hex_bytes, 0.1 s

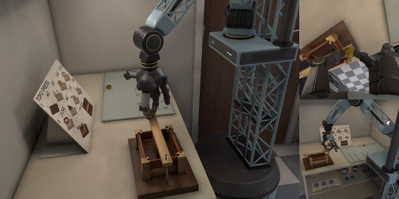R -16 524 874, 0 100 0, 40 0 92, 23, tips 0 -25 175, 30 105 172, 0 22 177, -30 95 176. Camera 687, -2 48 88, 100 4 0

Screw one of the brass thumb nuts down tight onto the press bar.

800800800800800800EF18007A68208007F780E8008878348008067F4
